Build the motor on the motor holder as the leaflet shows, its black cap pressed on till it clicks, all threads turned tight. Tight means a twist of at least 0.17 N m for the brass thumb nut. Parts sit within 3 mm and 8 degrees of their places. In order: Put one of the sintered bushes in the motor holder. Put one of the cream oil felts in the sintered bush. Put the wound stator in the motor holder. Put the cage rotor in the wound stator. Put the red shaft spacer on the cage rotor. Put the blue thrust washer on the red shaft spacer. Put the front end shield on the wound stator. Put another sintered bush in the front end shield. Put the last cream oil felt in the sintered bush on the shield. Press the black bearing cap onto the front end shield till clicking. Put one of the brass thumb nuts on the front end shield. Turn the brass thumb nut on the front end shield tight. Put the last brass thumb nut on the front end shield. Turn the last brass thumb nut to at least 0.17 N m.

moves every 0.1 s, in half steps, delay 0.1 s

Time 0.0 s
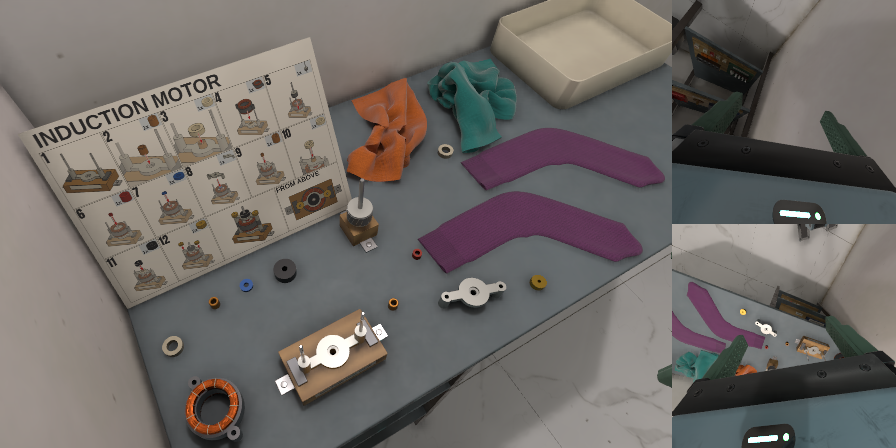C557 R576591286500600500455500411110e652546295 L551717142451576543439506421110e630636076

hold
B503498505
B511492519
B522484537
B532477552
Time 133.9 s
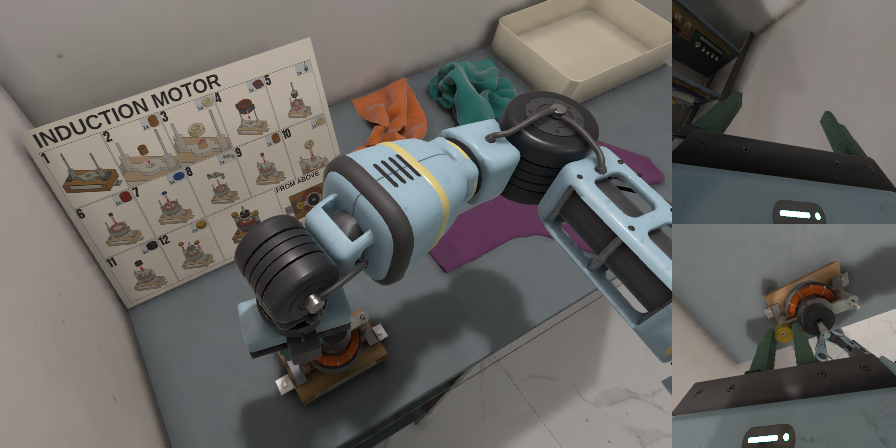C557 R493644294500600499598500521024e559594335 L543717152440576526467506406110e638636113

R500500503502610499500
R500500503500586500500
R500500503500542500500e500494500
hold
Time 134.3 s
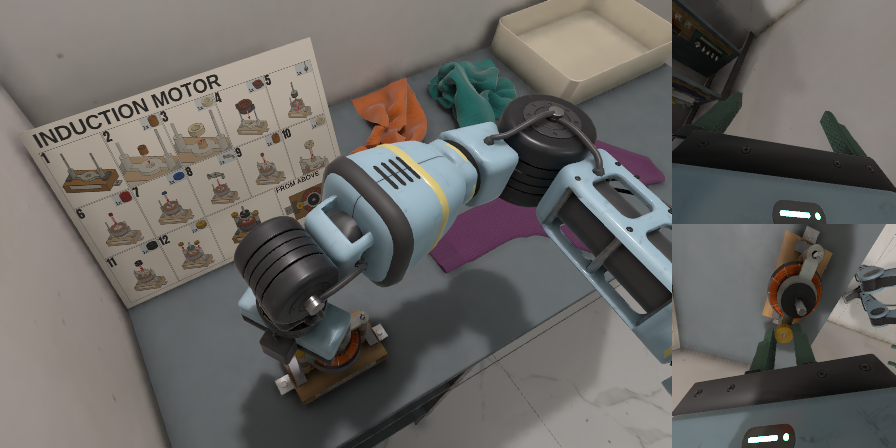C557 R493644294500600500586500449024e559595335 L543717152440576526467506406110e638636113

hold
hold
R500500503500500500510
R500500503500500500505
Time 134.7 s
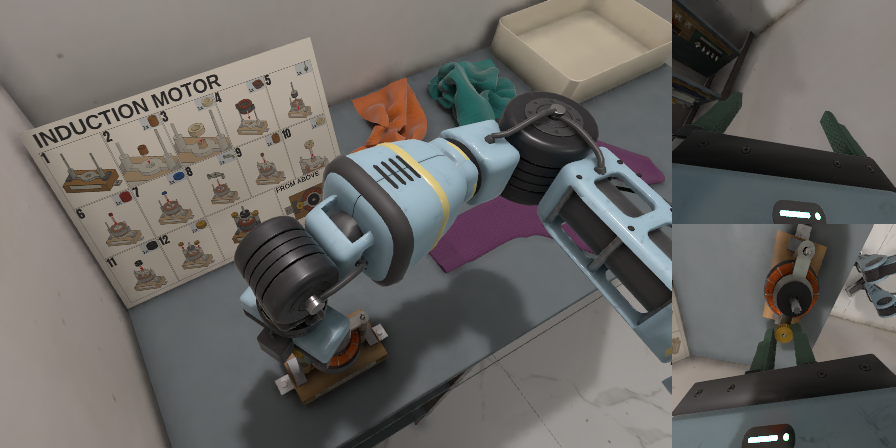C557 R493644294500600500584500445024e559594335 L543717152440576526467506406110e638636113

R501500502
hold
hold
hold
R500500500500474500500
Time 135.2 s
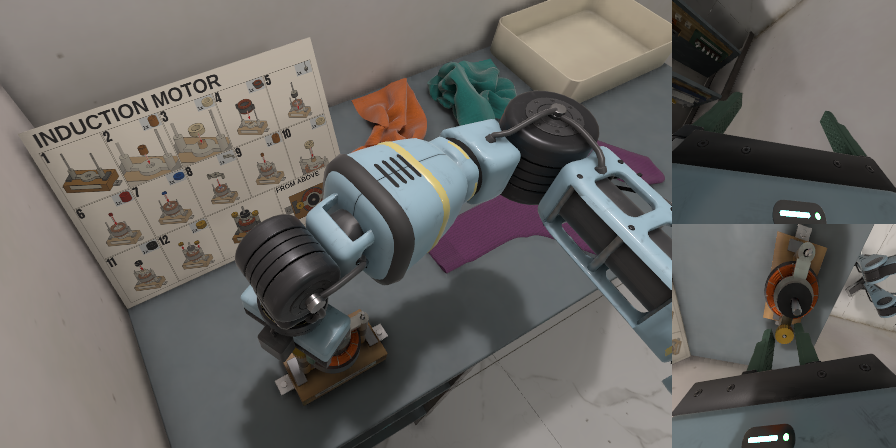C557 R493644295500600500584500445029e559594335 L543717152440576526467506406110e638636113

R500500500500432500500
R500500500500402500500
R500500500501392502500
R500500500501392502500e500494500
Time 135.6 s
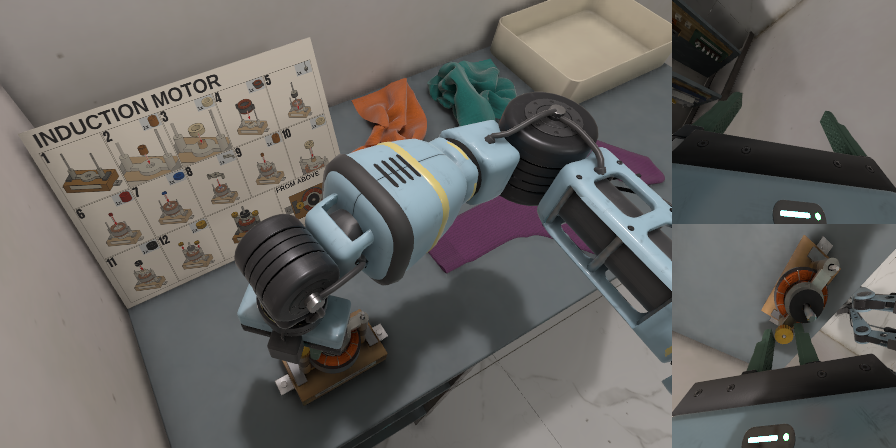C557 R493644295500600500599500485029e559594335 L543717152440576526467506406110e638636113

R500500500501392502500
R500500500501390502500
R500502500500390500500
R500500500500390500500
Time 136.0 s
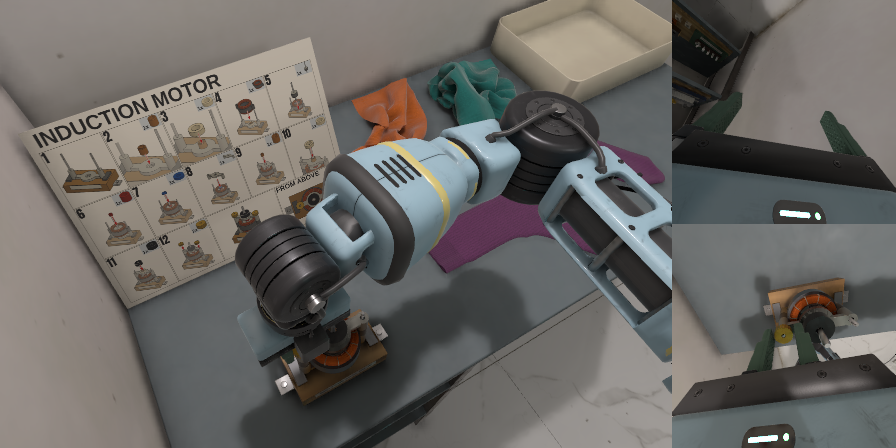C557 R493644295500600500579500562029e559594335 L543717152440576526467506406110e638636113

R500500500501392502500e500496500
R500500500501390502500
R500498500501390502500
R500500500500390500500
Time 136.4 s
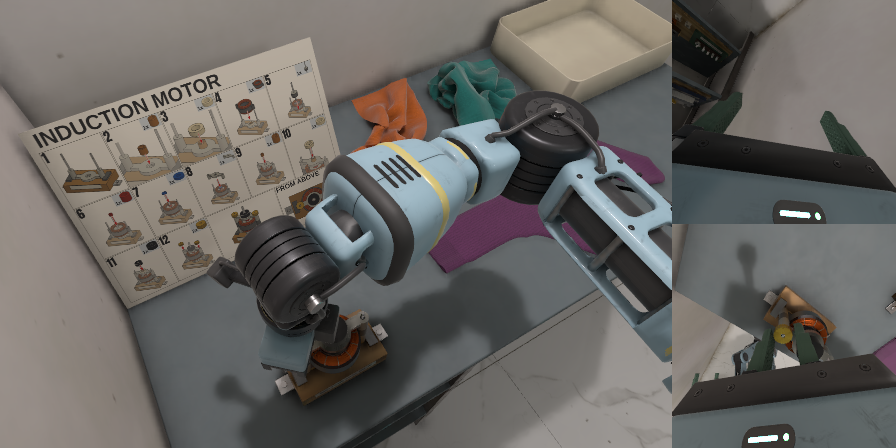C557 R493644295500600500510500600029e559594335 L543717152440576526467506406110e638636113

R500500500500392500500
R500500500500390500500e501494502
R500500500501390502500
R500500500501390502500
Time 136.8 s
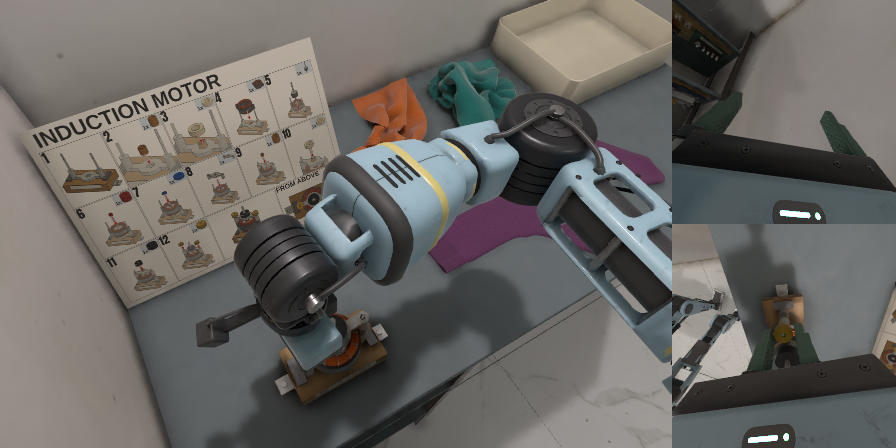C557 R493644295500600500434500575029e559594335 L543717152440576526467506406110e638636113

R500500500500392500500
R500500500500392500500
R500500500500390500500e500494500
R500500500501390502500
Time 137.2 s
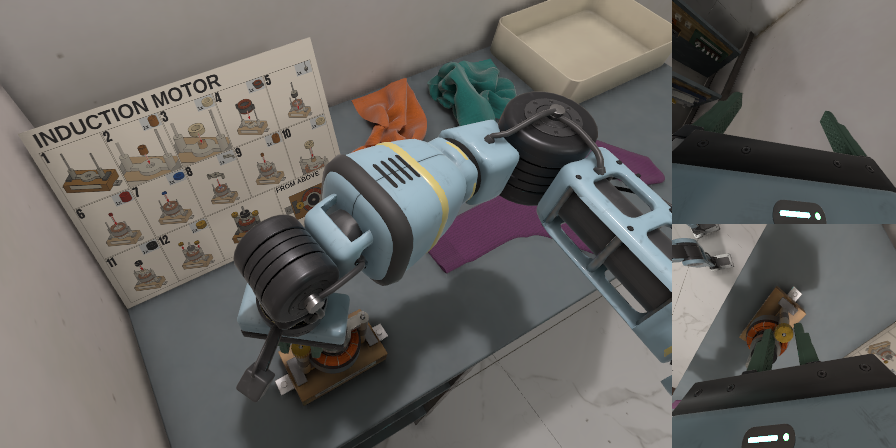C557 R493644295500600500400500504029e559594335 L543717152440576526467506406110e638636113

R500500500501392502500
R500500500500392500500
R500500500500392500500
R500500500500390500500e500496500
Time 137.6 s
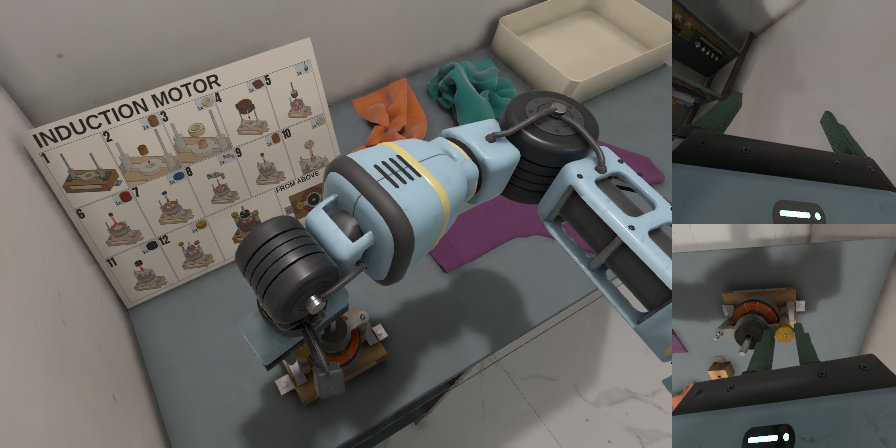C557 R493644295500600500429500430029e559594335 L543717152440576526467506406110e638636113

R500500500501390502500
R498500501501392502500
R500502500500390500500
R500500500500414500500
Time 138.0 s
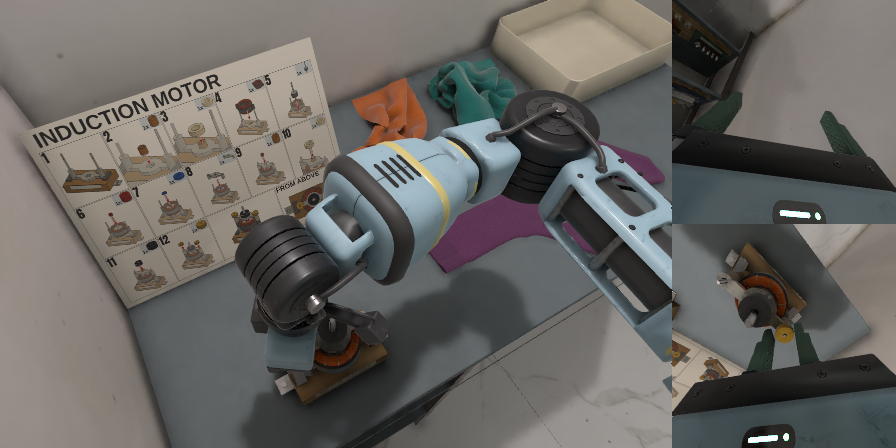C557 R493644295500600500502500400029e559594335 L543717152440576526467506406110e638636113

R500500500500460500500
R500498500500490500500
hold
R500500500500500500492
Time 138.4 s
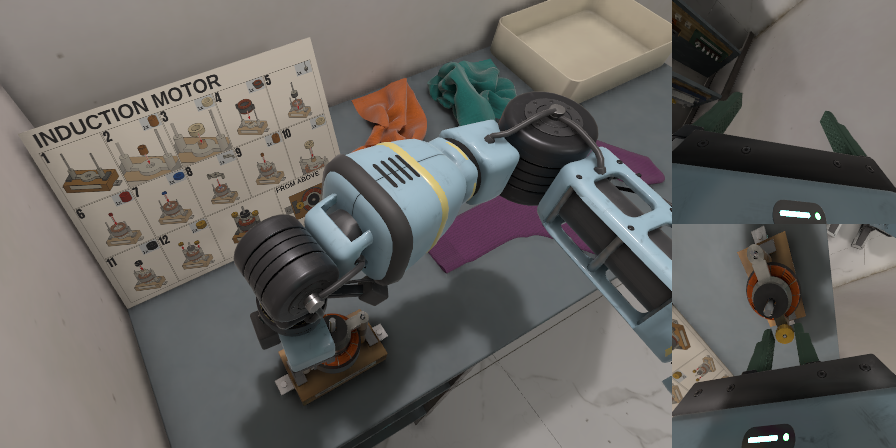C557 R493644295500600500540500409029e559594335 L543717152440576526467506406110e638636113

hold
hold
hold
R498500501500524500500
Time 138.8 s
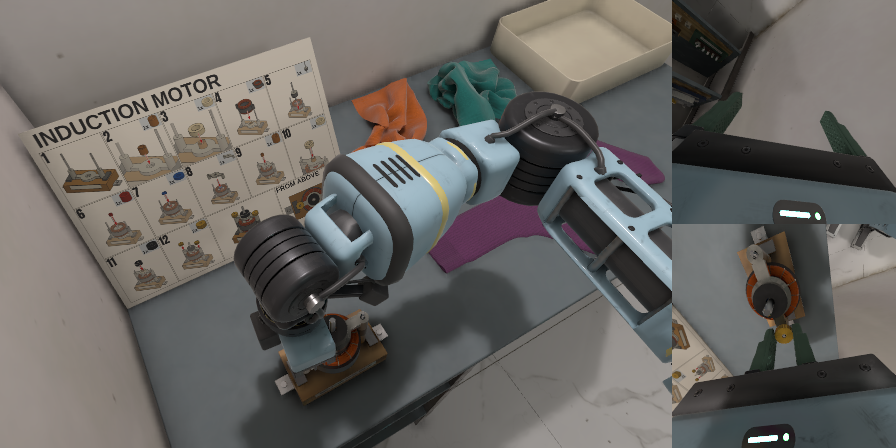C557 R493644295500600500541500409024e559594335 L543717152440576526467506406110e638636113

R498500501500568500496e501494502
R498500501500598500500
R498500501500610500500
R498500501500612500500
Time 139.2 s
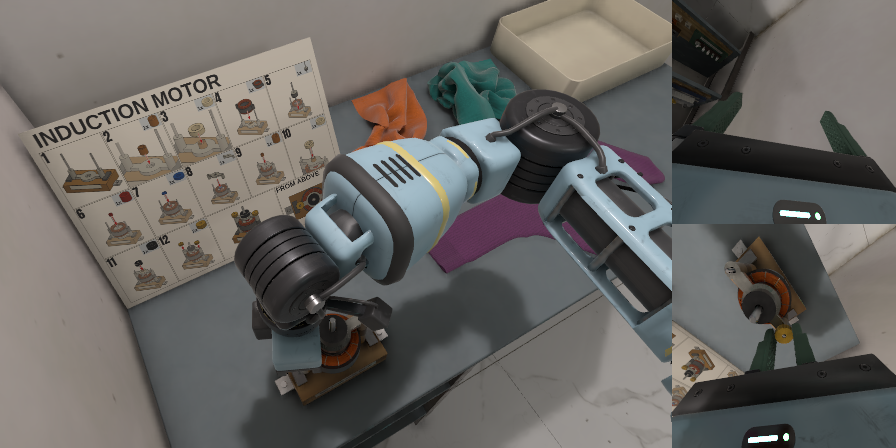C557 R493644295500600500490500401024e559594335 L543717152440576526467506406110e638636113

R500500503499612498500
R500500503499610498500e500496500
R500500503500612500500
R500500503500612500500
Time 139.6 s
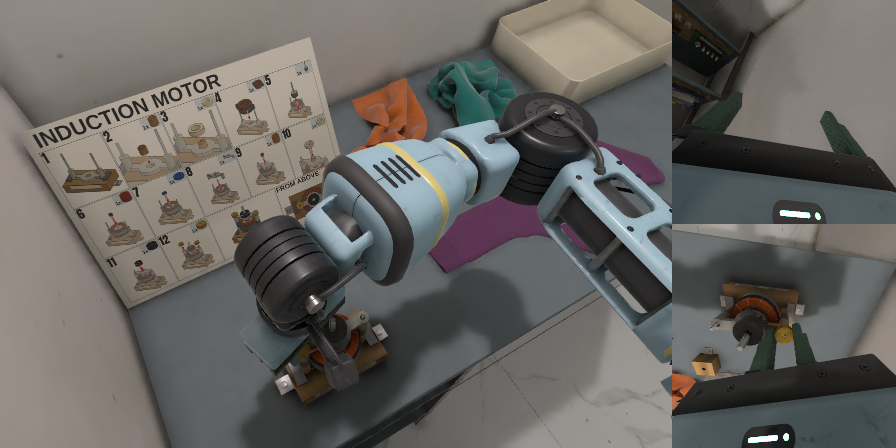C557 R493644294500600500427500432024e559594335 L543717152440576526467506406110e638636113

R500500503500610500500
R500500503499610498500
R500500503499610498500e500494500
R501500504500612497500
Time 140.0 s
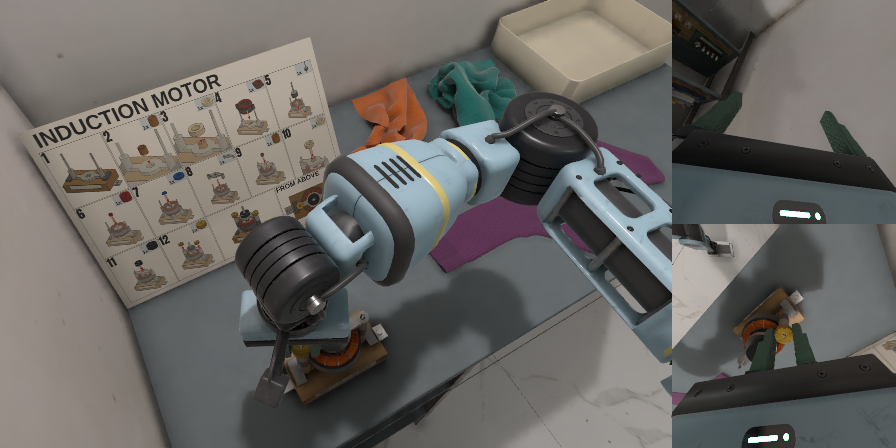C557 R493644294500600499400500506024e559594335 L543717152440576526467506406110e638636113

R501500504500612497500
R501500504500612497500
R501500504502612499500
R503500503502612499500
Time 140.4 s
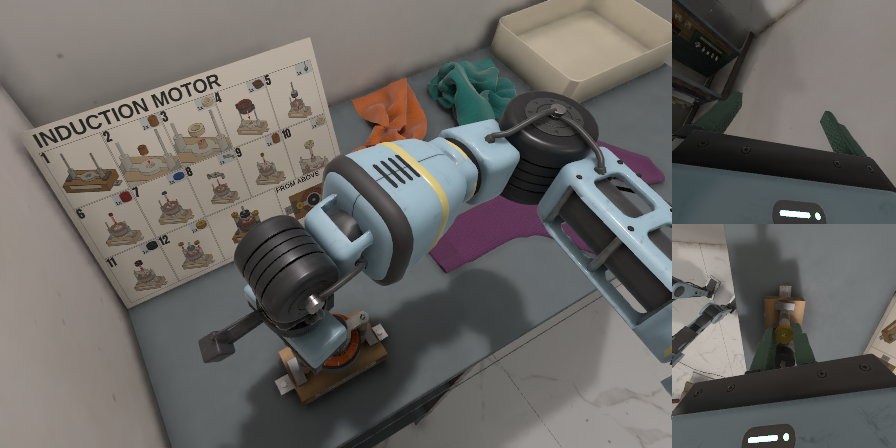C557 R493644294500600500436500577024e559594335 L543717152440576526467506406110e638636113

R503500503499610498500e499496498
R501500502499610498500
R501500502499612498500
R501500502499612498500
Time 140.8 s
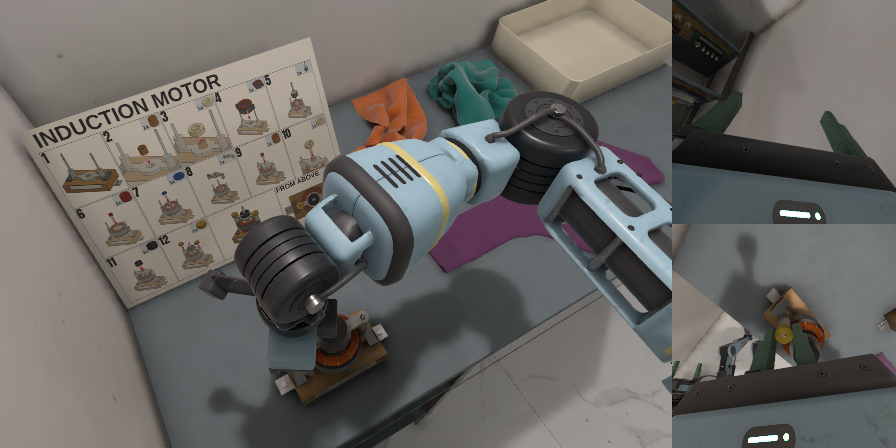C557 R493644295500600500512500599024e559594335 L543717152440576526467506406110e638636113

R501500502499610498500e500496500
R501500502499608498500
R501500502499608498500
R501500502499610498500
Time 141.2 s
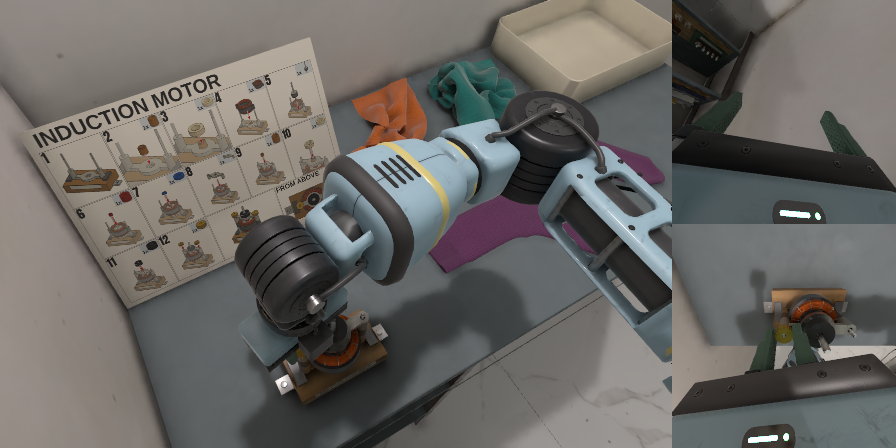C557 R493644295500600500581500559024e559594335 L543717152440576526467506406110e638636113

R501500502500610497500
R501500502500610497500e497496500
R500500500499610498500
R500500500500586500500
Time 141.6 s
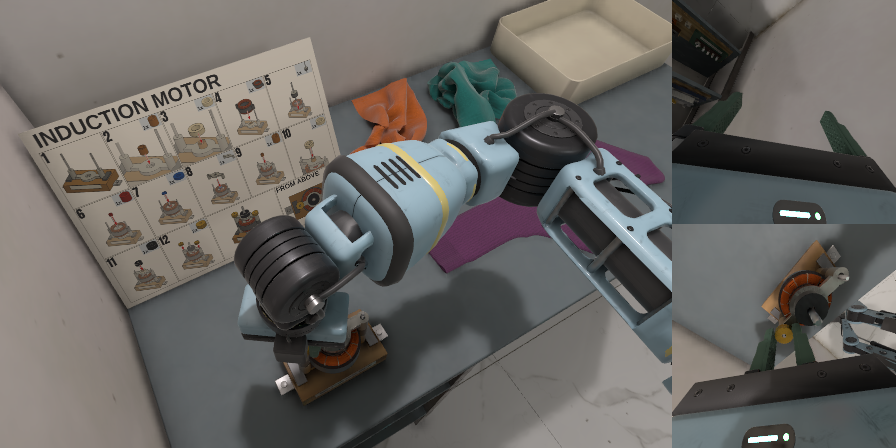C557 R493644295500600500598500481024e559594335 L543717152440576526467506406110e638636113

R500500500500542500500
hold
hold
R500500500500498500510
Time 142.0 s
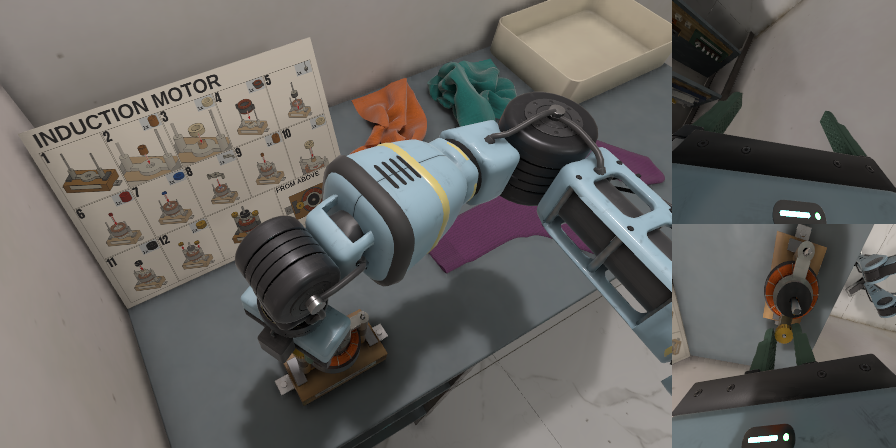C557 R493644295500600500583500445024e559594335 L543717152440576526467506406110e638636113

R500500500500498500505
hold
hold
R500500500500494500500
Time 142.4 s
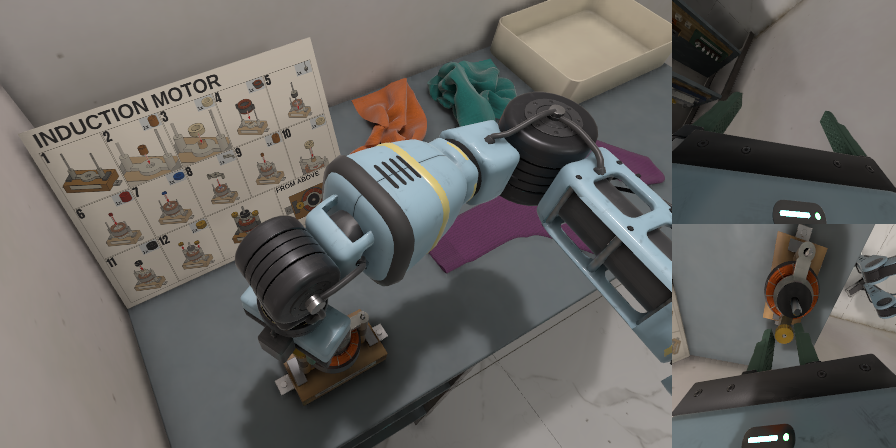C557 R493644295500600500584500445029e559594335 L543717152440576526467506406110e638636113

R500500500500458500500
R500500500500420500500
R500500500500402500500
R500500500501398502500e500494500
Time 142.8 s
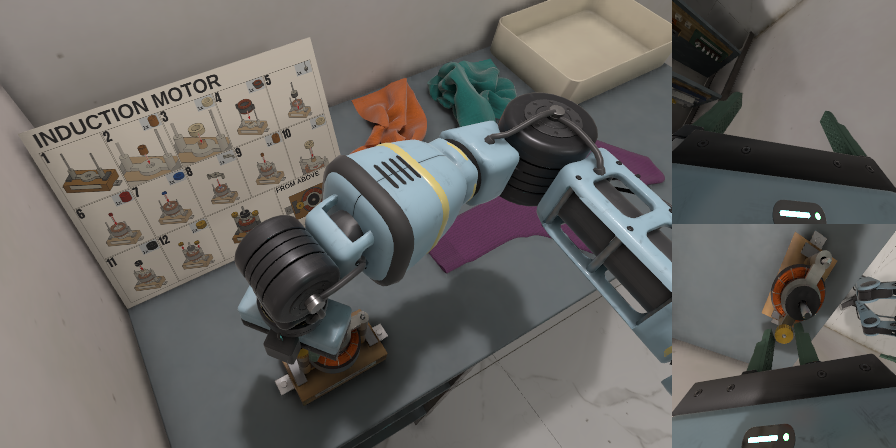C557 R493644295500600500596500473029e559595335 L543717152440576526467506406110e638636113

R500500500501398502500
R500500500501398502500
R500502500500398500500
R500500500500398500500
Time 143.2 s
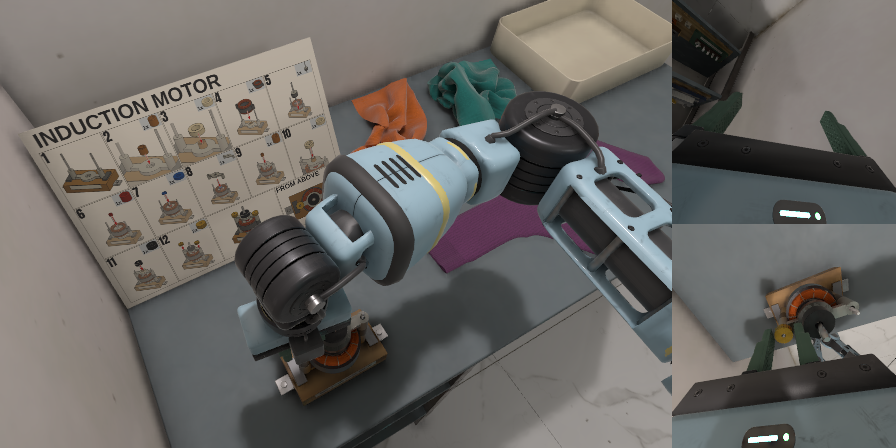C557 R493644295500600500584500555029e559594335 L543717152440576526467506406110e638636113

R500500500501398502500e500494500
R500500500501398502500
R500498500500398500500
R500500500500398500500
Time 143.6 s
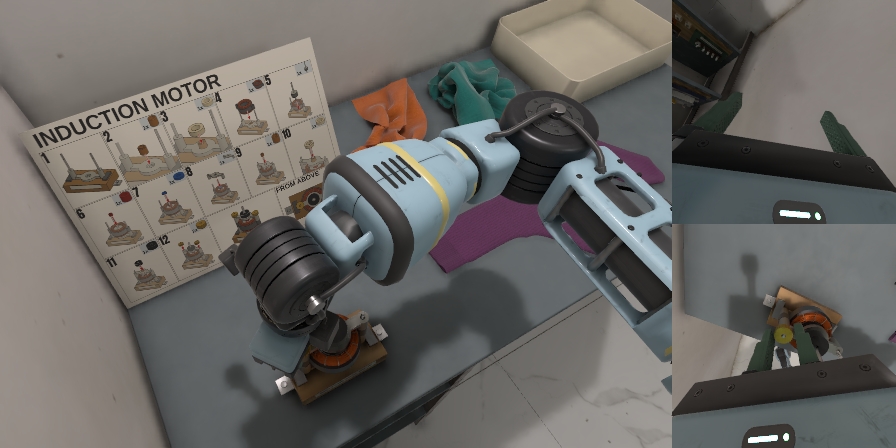C557 R493644295500600500532500595029e559594335 L543717152440576526467506406110e638636113

R500502500501398502500
R500500500501398502500
R500500500500398500500e500494500
R500500500500398500500
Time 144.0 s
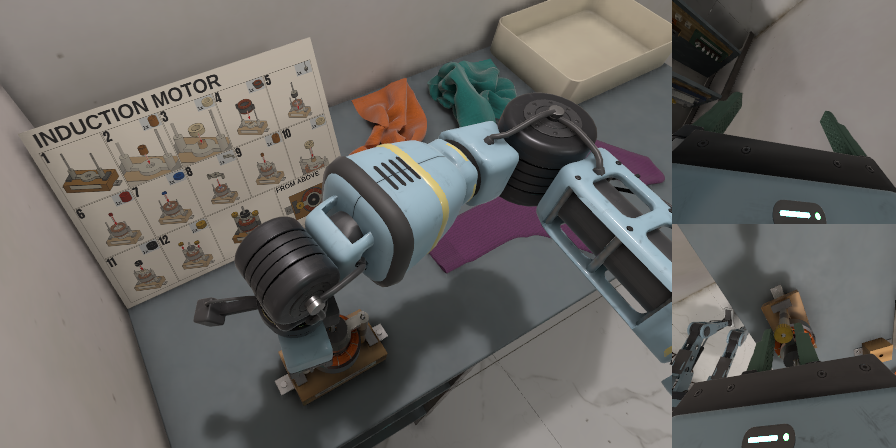C557 R493644295500600500458500591029e559594335 L543717152440576526467506406110e638636113

R498500501501398502500
R501502502500398500500
R500500500500400500500
R500498500500398500500e501494502
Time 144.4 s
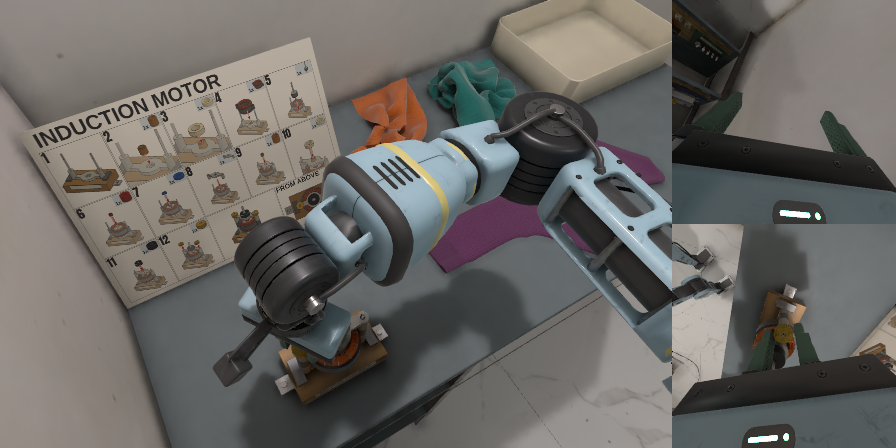C557 R493644295500600500407500536029e559594335 L543717152440576526467506406110e638636113

R500498500501398502500
R500500500501398502500
R500500500500398500500
R500500500500404500500
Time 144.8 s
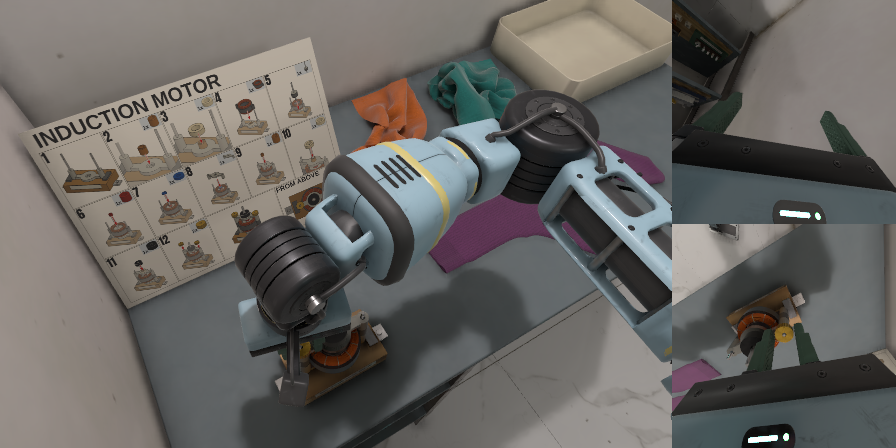C557 R493644295500600500407500462029e559594335 L543717152440576526467506406110e638636113

R500500500500440500500
hold
hold
R500500500500500500492
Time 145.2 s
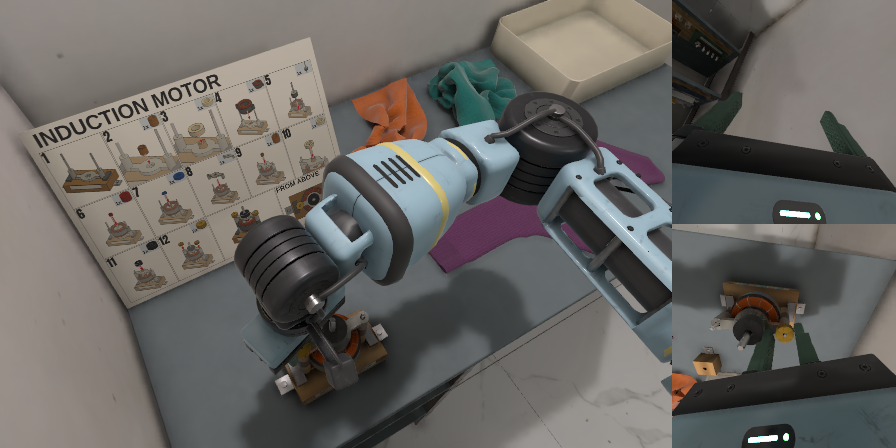C557 R493644295500600500434500425029e559594335 L543717152440576526467506406110e638636113

hold
hold
hold
R501500502500508500495
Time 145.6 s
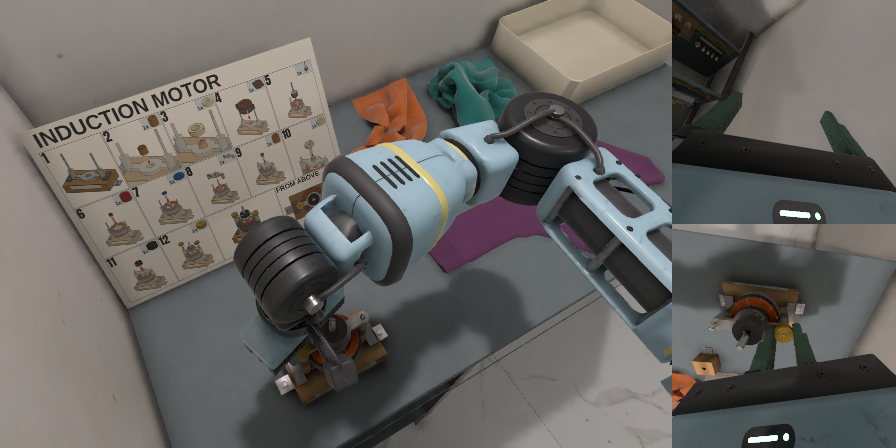C557 R493644295500600500434500425024e559594335 L543717152440576526467506406110e638636113

R501500502500544500500e500494500
R501500502500582500500
R501500502499600498500
R501500502499604498500
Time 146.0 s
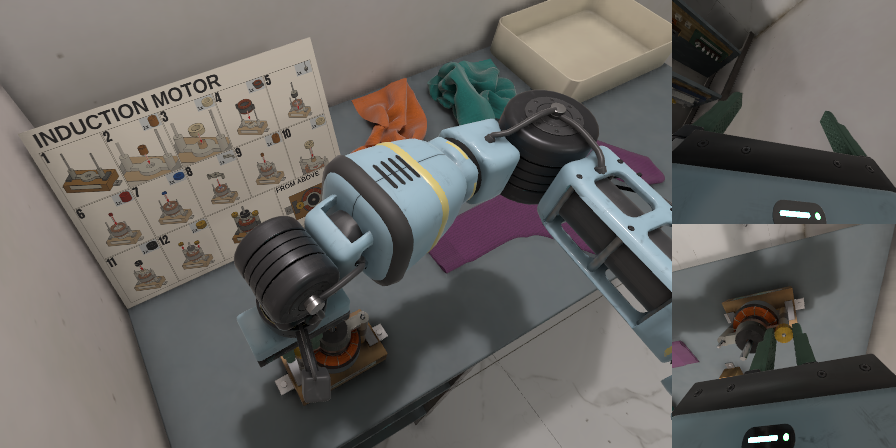C557 R493644295500600500410500457024e559594335 L543717152440576526467506406110e638636113

R501500502500604500500
R501500502500604500500e500496500
R501500502499604498500
R501500502499604498500
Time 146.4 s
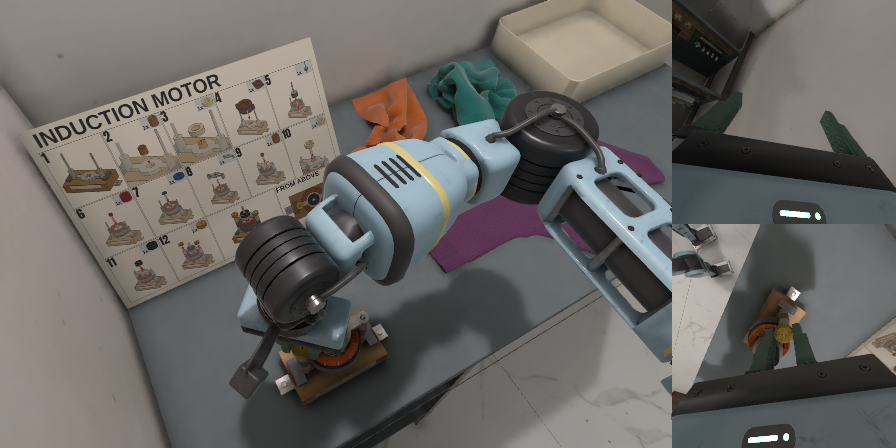C557 R493644295500600500405500532024e559594335 L543717152440576526467506406110e638636113

R501500502500604497500
R500500500500604497500
R498500501499602498500e500496500
R498500501500602500500
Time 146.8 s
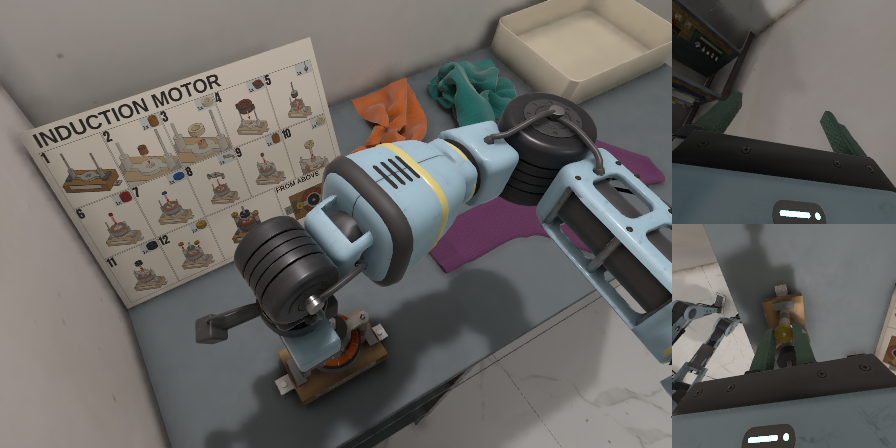C557 R493644295500600500455500589024e559594335 L543717152440576526467506406110e638636113

R500500503500604500500
R500500503500604500500
R500500503500604500500
R500500503499602498500e500496500
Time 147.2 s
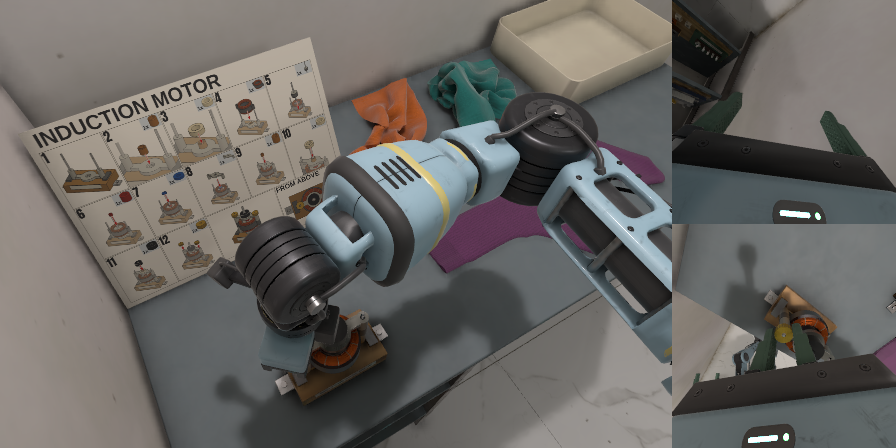C557 R493644295500600500529500596024e559594335 L543717152440576526467506406110e638636113

R500500503499592498500
R500500503500584500500
R500500503500580500500
R500500503500580500500
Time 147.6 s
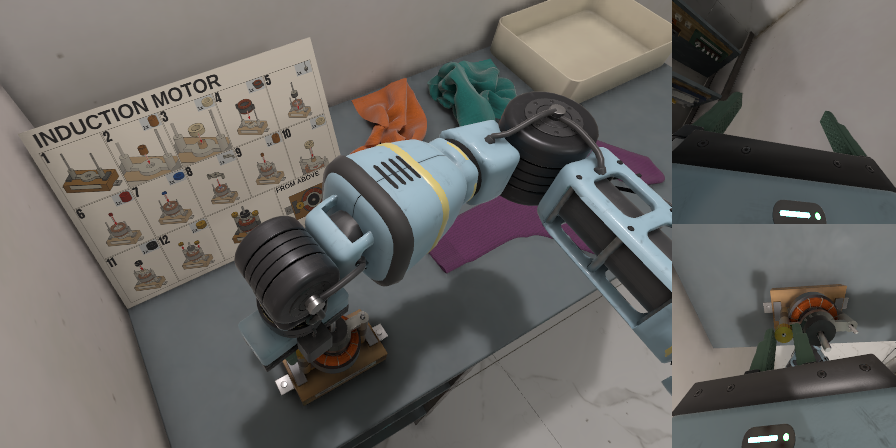C557 R493644295500600500582500557024e559594335 L543717152440576526467506406110e638636113

R501500502500580497500
R501500502500572497500
R500500500500546500500e500494500
hold
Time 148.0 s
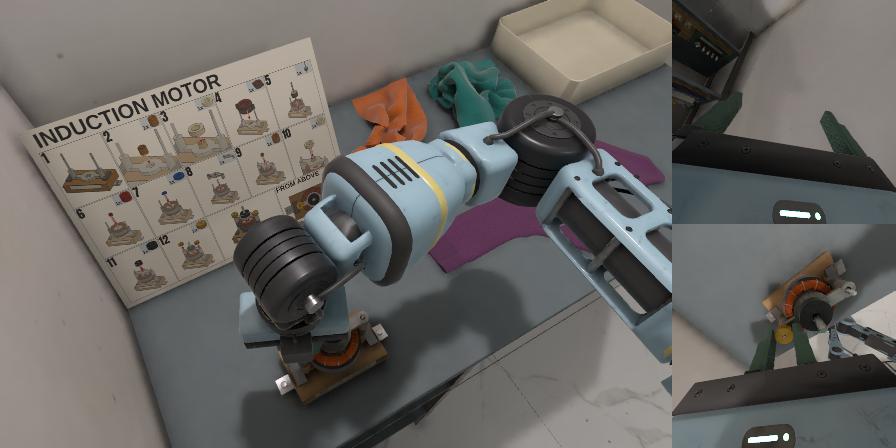C557 R493644295500600500600500507024e559595335 L543717152440576526467506406110e638636113

hold
hold
R500500500500516500500
R500500500500530500500
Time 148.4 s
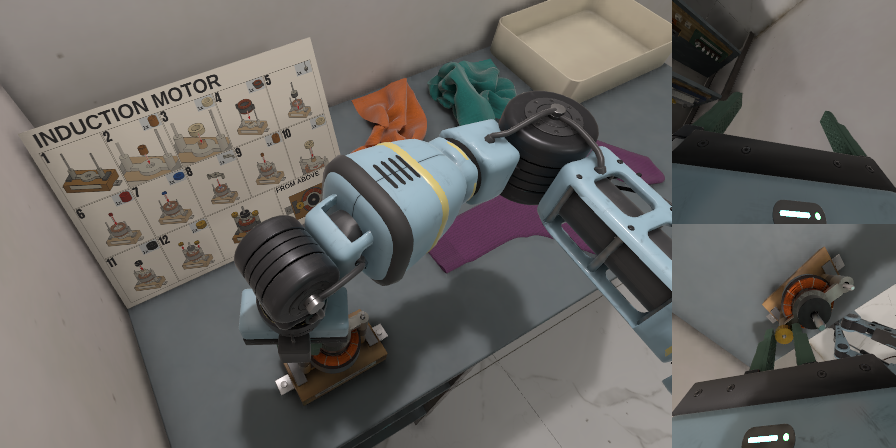C557 R493644295500600500600500502024e559594335 L543717152440576526467506406110e638636113

R500500500500522500500
hold
hold
R500500500500516500500
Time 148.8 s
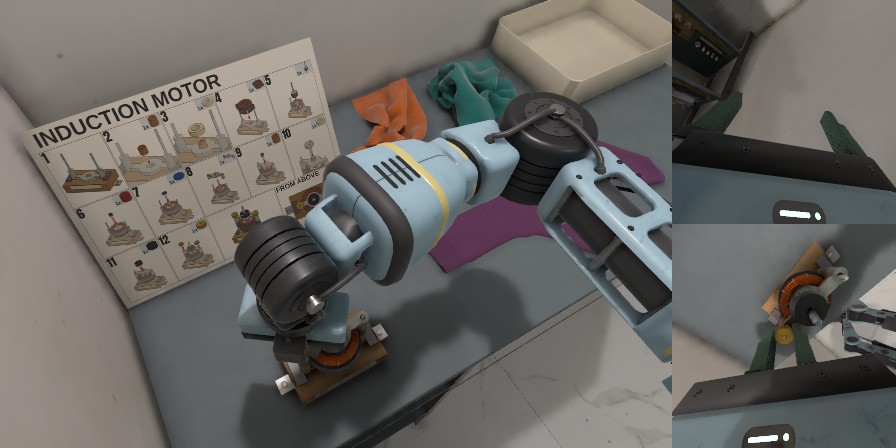C557 R493644295500600500599500490024e559594335 L543717152440576526467506406110e638636113

R500500500500530500500
R500500500500522500500
hold
hold
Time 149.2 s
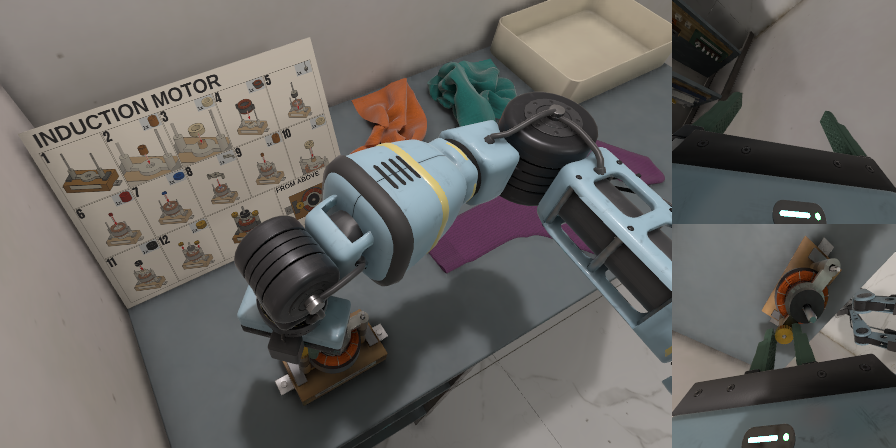C557 R493644295500600501597500476024e559594335 L543717152440576526467506406110e638636113

R499500498500516500500
R499500498500530500500
R500500500498522501500
hold
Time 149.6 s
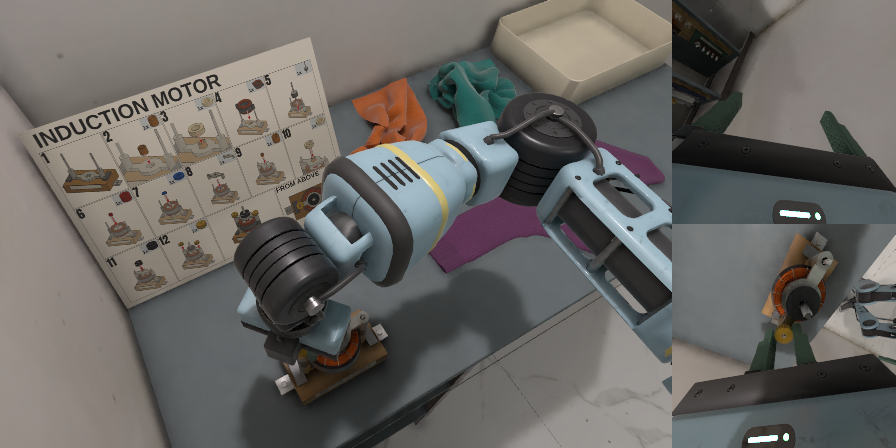C557 R493644295500600500593500464024e559594334 L543717152440576526467506406110e638636113

hold
R500500500502522499500
R500500500502538499500
R500500500500528500500
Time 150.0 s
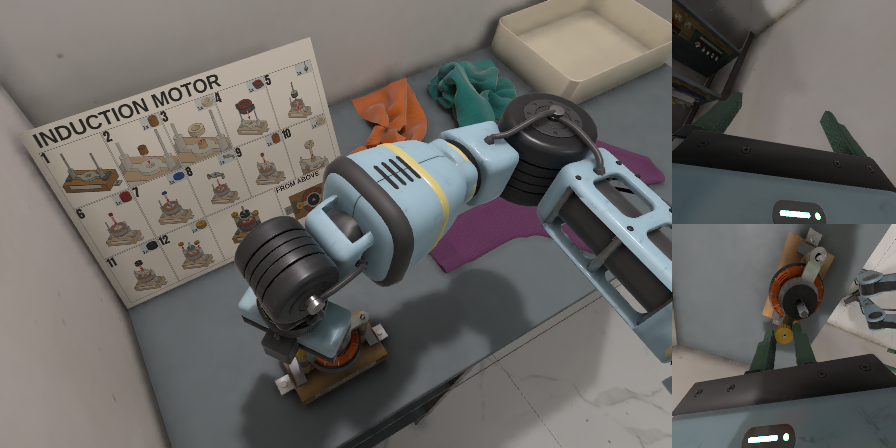C557 R493644295500600500589500454024e559594335 L543717152440576526467506406110e638636113

R500500500498510501510
R500500500500502500504
hold
hold
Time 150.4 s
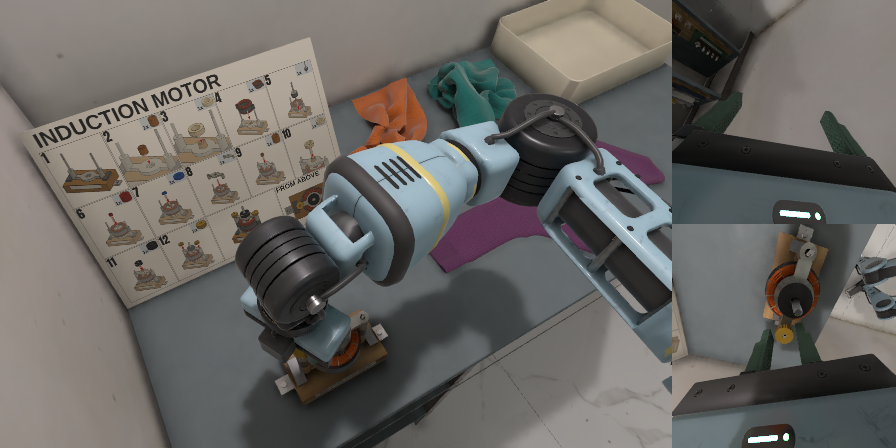C557 R493644295500600500585500447028e559595335 L543717152440576526467506406110e638636113

hold
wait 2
R500480500
R500456500
R500440500
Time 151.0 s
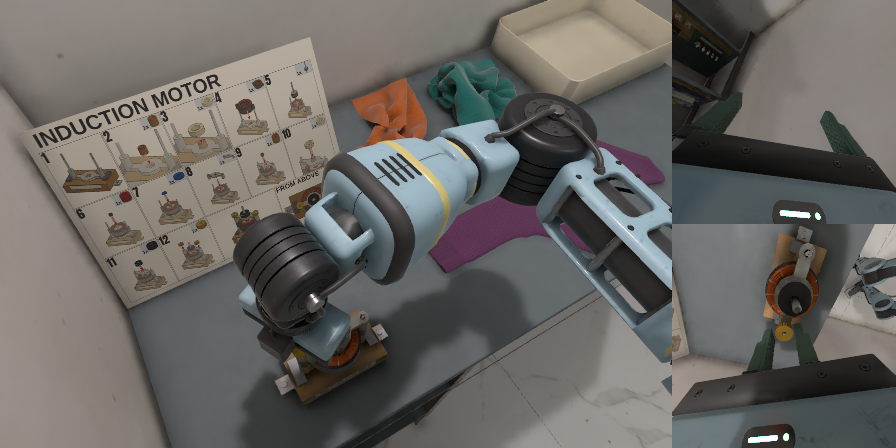C557 R493641295500600500585500447028e559594335 L543717152440576526467506406110e638636113

R500436500e493474498
R500444500e492472496
R500458500
R500478500
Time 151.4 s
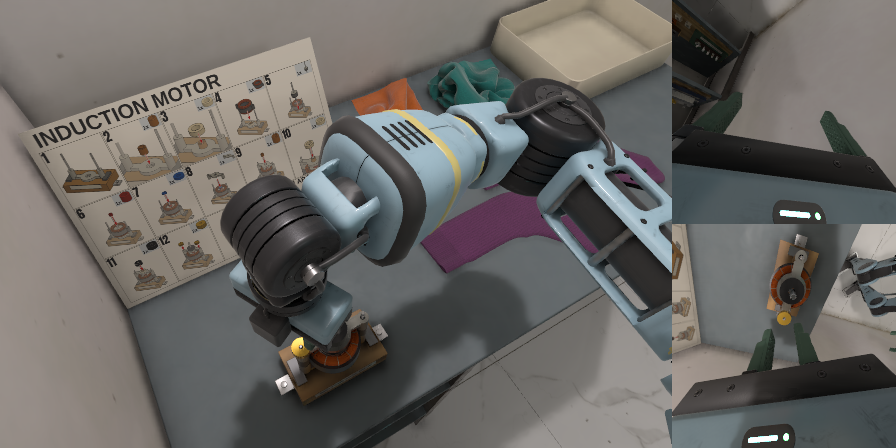C557 R493627295500600501585500447028e558588334 L543716152440576526467506406110e638636113

R499494498
hold
R500500500
hold
B499496500
